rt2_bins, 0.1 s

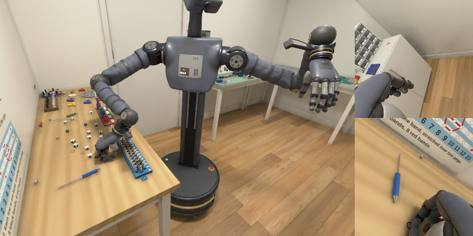R 537 -272 1, 5 -5 -100, 58 -81 7, 0, tips 17 41 106, 19 51 108, 6 44 68, -10 41 61, -21 40 55. L 390 459 320, 0 0 -100, -100 0 0, 96, tips 15 12 123, 21 -106 124, 4 -106 125, -13 -107 122, -28 -104 102. Base. Camera 1032 163 530, -86 -21 -47, -25 97 3

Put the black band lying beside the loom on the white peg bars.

0 128 128 128 128 128 128 254 128 127 128 128 130 128 128 128 129 128 128 129 128 128 128 128 128 128 128 128 128 0 128 128 128 128 128 128 128 128 128 128 128 128 128 128 128 128 128 128
